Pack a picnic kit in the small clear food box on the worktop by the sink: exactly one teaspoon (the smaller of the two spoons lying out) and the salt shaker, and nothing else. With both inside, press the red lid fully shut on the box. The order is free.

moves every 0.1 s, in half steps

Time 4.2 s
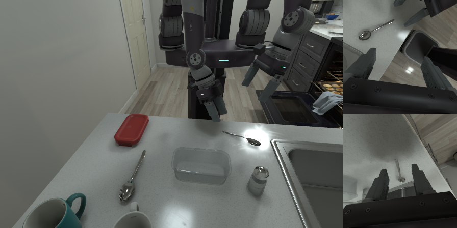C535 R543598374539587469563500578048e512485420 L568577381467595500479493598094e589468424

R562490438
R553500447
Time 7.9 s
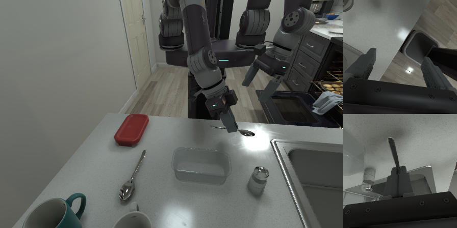C535 R542590346544587476543503590005e510492411 L568577381467595500479493598094e589468424

R408478434496476502500
R408486434494476502500
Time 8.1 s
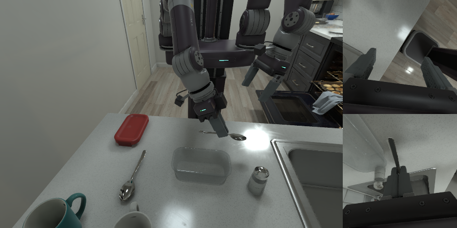C535 R532588339545587479535504594005e504495408 L568577381467595500479493598094e589468424

R410492436494474500500
R424498445494472500500
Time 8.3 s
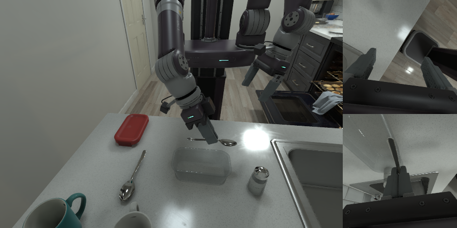C535 R523587333546587482525506597005e498502404 L568577381467595500479493598094e589468424

R441504460494472500500
R469504478494482500500
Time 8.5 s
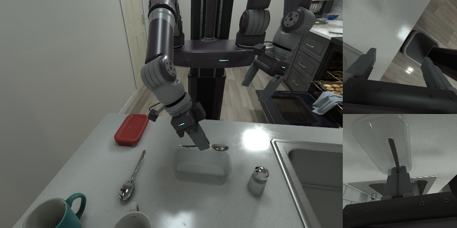C535 R517588329548587486515508598005e494511402 L568577381467595500479493598094e589468425

hold
hold
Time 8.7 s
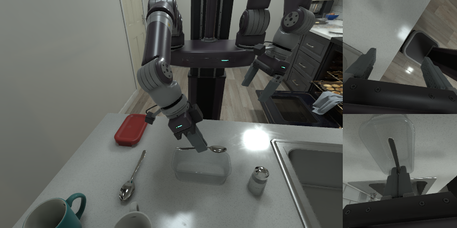C535 R517588328548586485514509599005e493513401 L568577381467595500479493598094e589468425

hold
hold
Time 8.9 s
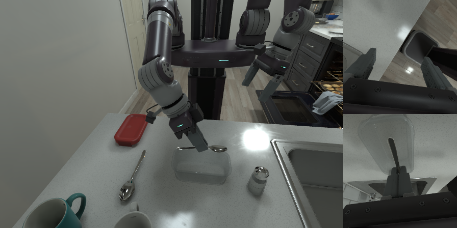C535 R517588328548587485515509599005e493513401 L568577381467595500479493598094e589468425

hold
hold
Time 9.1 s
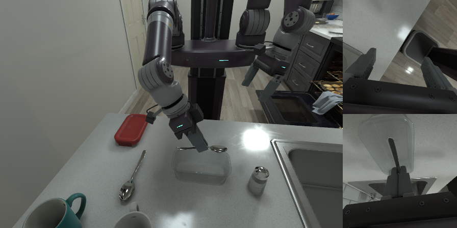C535 R517588328548586485515509599005e493513401 L568577381467595500479493598094e589468424

hold
hold
R504522500
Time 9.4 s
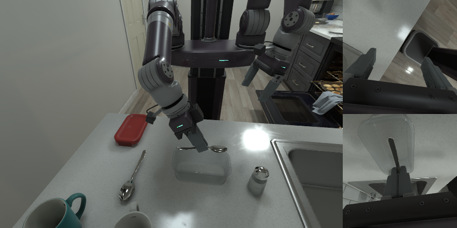C535 R517588328548586485515509599005e493513401 L568577381467595500479493598094e589468425

R508548497
R506564498
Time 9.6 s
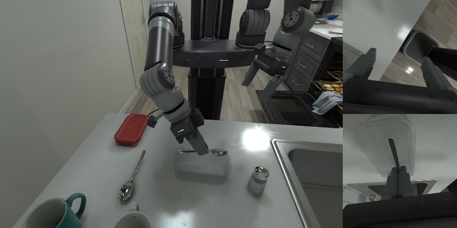C535 R518593328548587485514509599005e493518400 L568577381467595500479493598094e589468425

R500562500
R498552502
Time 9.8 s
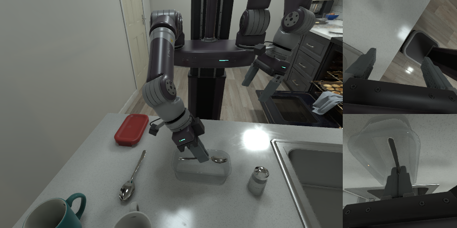C535 R518600327548587486514509599005e493523399 L568577381467595500479493598094e589468424

R498540502
R500530504
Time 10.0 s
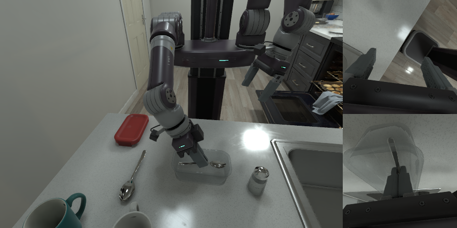C535 R518605327548586485514509599005e493527399 L568577381467595500479493598094e589468425

R500522504
R500514502
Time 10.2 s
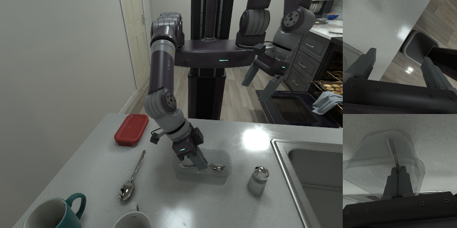C535 R518607327548586485515509599005e493529399 L568577381467595500479493598094e589468425

R500506502500500500510
R500502502500500500509
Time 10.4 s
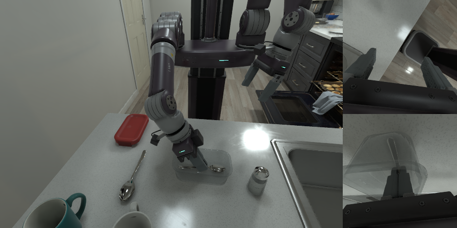C535 R518608327548586485515509599015e493530399 L568577381467595500479493598094e589468425

R500498504
hold
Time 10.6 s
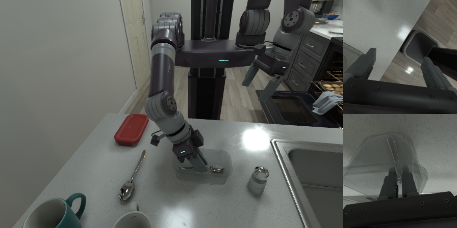C535 R518609327548587485515509599014e493530399 L568577381467595500479493598094e589468425

hold
hold
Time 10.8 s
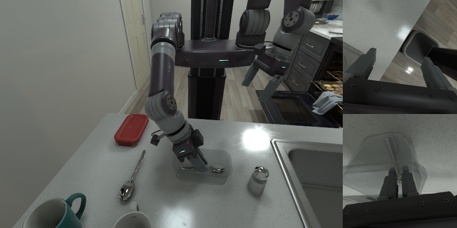C535 R518608327548586485515509599014e493530399 L568577381467595500479493598094e589468425

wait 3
R498498504
hold
